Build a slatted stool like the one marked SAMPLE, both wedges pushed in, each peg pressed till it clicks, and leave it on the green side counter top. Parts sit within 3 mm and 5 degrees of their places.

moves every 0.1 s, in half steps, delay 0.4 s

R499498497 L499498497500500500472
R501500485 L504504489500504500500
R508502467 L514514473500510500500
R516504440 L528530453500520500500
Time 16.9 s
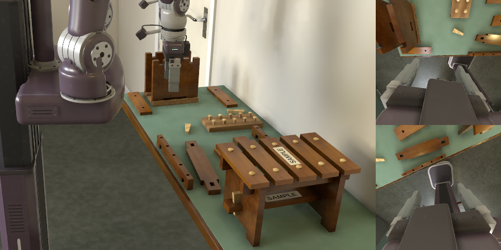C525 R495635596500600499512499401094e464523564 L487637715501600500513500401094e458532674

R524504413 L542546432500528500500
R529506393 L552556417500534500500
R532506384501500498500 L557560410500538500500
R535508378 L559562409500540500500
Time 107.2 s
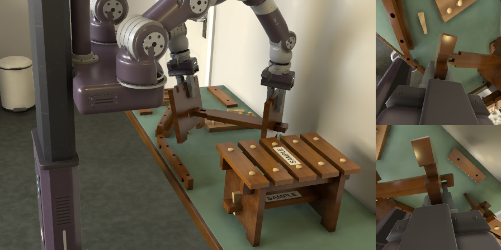C525 R578668634501600501591500458022e534562606 L510671667525596490588473460022e473550665

L508494495502500505500
L508494495502500505500
L508494495500500504500
L508492495500500504500
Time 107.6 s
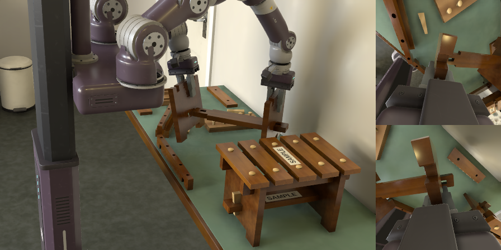C525 R578667634501600501591499458022e534562606 L510670667523597491588475460022e475549665

L508492495502500505500
R496496499500500500500 L496496500500500496500
L493498502496500492500
hold
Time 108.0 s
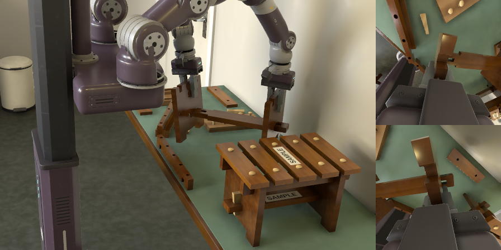C525 R578667634502600501591499458022e534562606 L512670667517598494589482459022e482547665

R496492499
hold
hold
R498496499501500503500 L491496501
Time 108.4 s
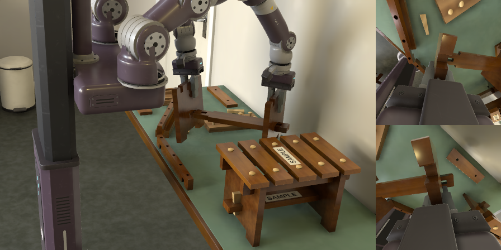C525 R579668634502600500591498458022e534562606 L512670667517598494589482459022e482547665

R497494501502500505500 L484496503
L482500504498500495500
L483504504495500492500
L486506503493500489500
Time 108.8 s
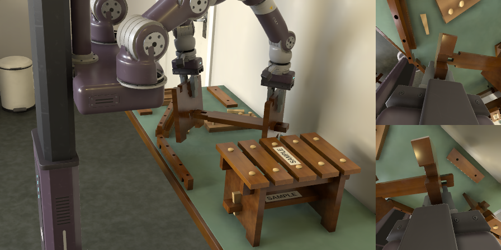C525 R579668634502600500591498458022e534562606 L512670667517598494589482459022e483547665

L489506502493500489500
L494502500496500492500
L496498499
hold
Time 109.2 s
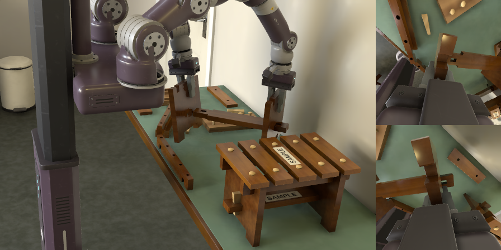C525 R579668634500600501591500458022e535563606 L509671668520598492589478459022e477549666

hold
hold
hold
hold
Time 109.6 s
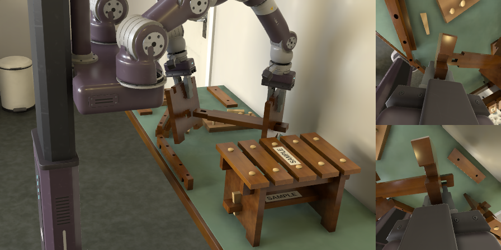C525 R578668634500600501591500458022e535563606 L508672669525596490587473460022e471552666

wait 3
L501496498
L503496497
L505494498
L507494498499498502500
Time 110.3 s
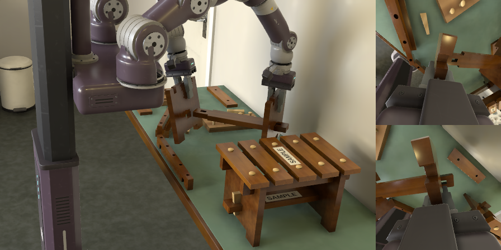C525 R579668634500600501591500458022e535563606 L508672669525596490587473460022e471551666

L508494496
L507494494500500500500
L504494495
hold
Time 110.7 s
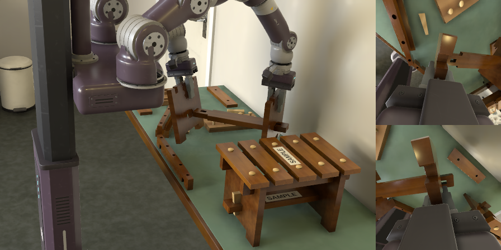C525 R579668634500600501591500458022e535563606 L509672668525596490588473460022e472551666

L496492499
L496490499
L498490499
L498490499
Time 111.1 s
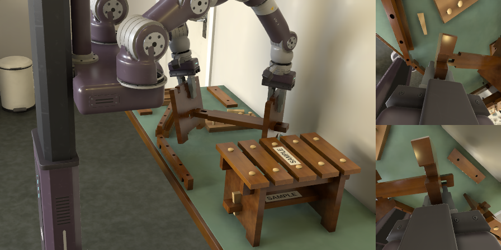C525 R579668634501600501591500458022e535563606 L511672668524597490588474460022e475551666

L496490499
hold
L501494496500500500500
L504496495501500503500
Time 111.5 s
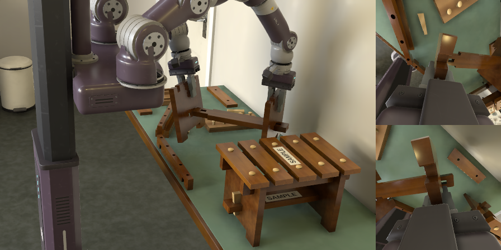C525 R579668634500600501591500458022e535563606 L511671668524597490588474460022e475550666

L507494494502500505500
L508492495502500507500
L508492495502500507500
L508494495502500505500
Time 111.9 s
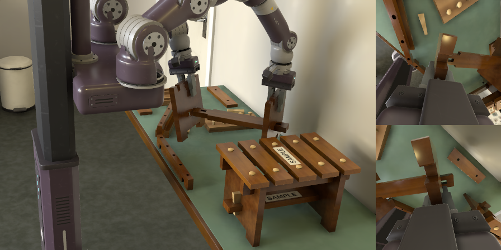C525 R579667634501600501591500458022e535563606 L511670668523597491588475460022e475549666

L508494495502500505500
L509494493502500505500
L511494493502500505500
R498496499500500500500 L496496499498500499500
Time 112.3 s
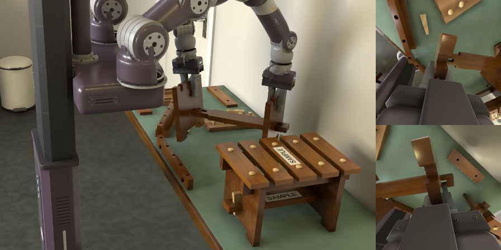C525 R579668634501600501591499458022e534563606 L512670667516598494590483459022e483547665

L495494502
hold
R494492498 L494496498
hold
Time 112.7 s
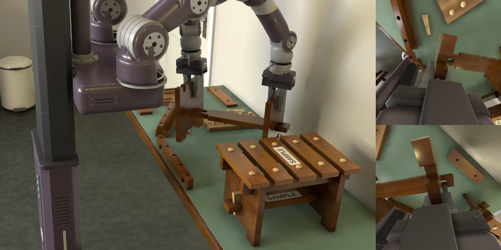C525 R579668634502600500591499458022e534563606 L514670666510599497591490459022e492545665

hold
hold
R494492500501500503500 L491496501
R492492499503500503500 L486496503
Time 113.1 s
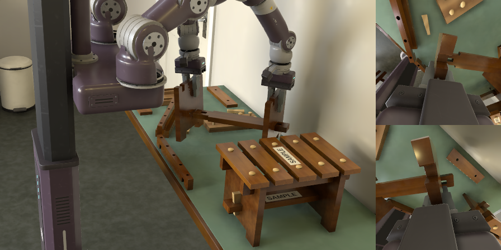C525 R579668634502600500591498458022e534563606 L513670667512599495590487459022e489545665

L485498505499500497500
L486500503498500495500
R496494499499500502500 L486502503495500490500
L484506503494500487500
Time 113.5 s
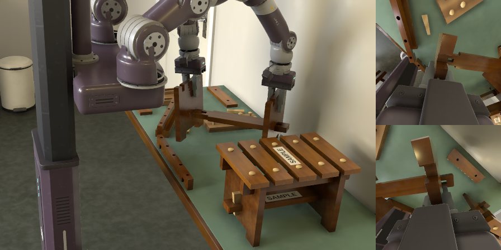C525 R579668634501600501591499458022e534563606 L513670667512599495590487459022e489545665

L484506503494500487500
L489504502494500487500
hold
L496498499
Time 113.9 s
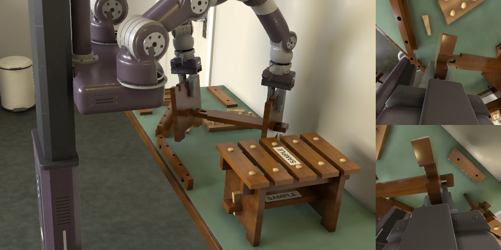C525 R578668634500600501591500458022e534562606 L510671669518598493589481459022e482547666

hold
hold
hold
hold
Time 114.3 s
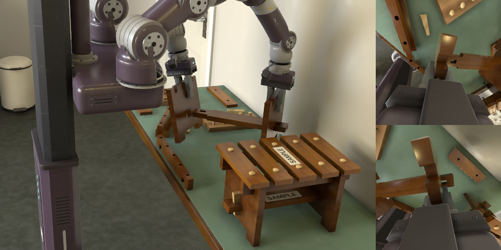C525 R578667634501600501591500458022e534563606 L509672669525596490588474460022e472551666

hold
hold
hold
hold
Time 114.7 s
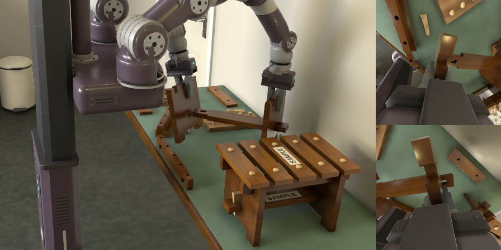C525 R578668634500600501591500458022e534563606 L509672669524597490588474460022e472551666

L500496496
L501494492
L502494488
L502494488e506500496
L503494491499500497500e508500496
Re503502499 L505492493e511496500
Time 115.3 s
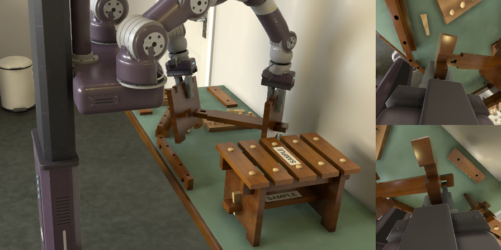C525 R578668634500600501591500458022e534563606 L509672669524597490588474460022e472551666

L504494495
hold
L500492496
L499490497
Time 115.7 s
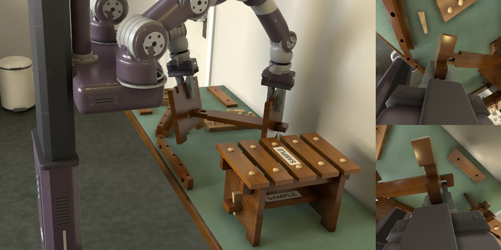C525 R578667634501600501591500458022e534562606 L510672667525596490588473460022e473551665

L499488497
L499488497
L499490497
L499492497
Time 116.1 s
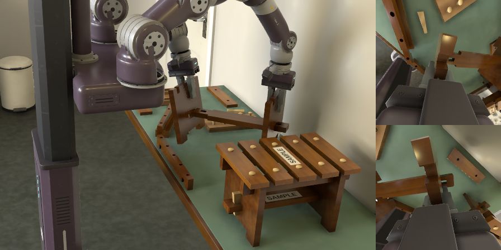C525 R578668634501600500591500458022e534562606 L510671667524597491588474460022e474550665

L501494496500500500500
L504494495501500503500
L508494495500500504500
L508494495500500504500
